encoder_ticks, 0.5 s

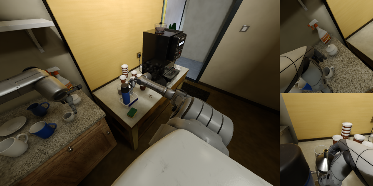R joints 12 52 -8 84 61 -43 37, 668 -537 171, 26 51 -82, 90 -44 1, 59, tips 12 11 134, 25 85 135, 6 88 135, -12 83 131. L joints 88 28 -77 85 -124 77 -101, 659 -62 339, 0 0 -100, -100 0 0, 104, tips 9 10 133, 25 -112 135, 6 -113 135, -11 -113 131. Torso joints 840. Camera 112 -65 792, 47 -54 -70, -75 -66 0
2186,2636,1962,3000,2740,1563,2474,59,12,11,134,25,85,135,6,88,135,-12,83,131,3054,2370,1170,3015,633,2923,904,104,9,10,133,25,-112,135,6,-113,135,-11,-113,131,840

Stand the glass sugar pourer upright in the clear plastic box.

2197,2639,1955,2993,2762,1559,2451,44,14,48,126,23,64,131,7,74,132,-11,77,131,3054,2371,1170,3016,633,2923,904,104,9,10,133,25,-112,135,6,-113,135,-11,-113,131,840
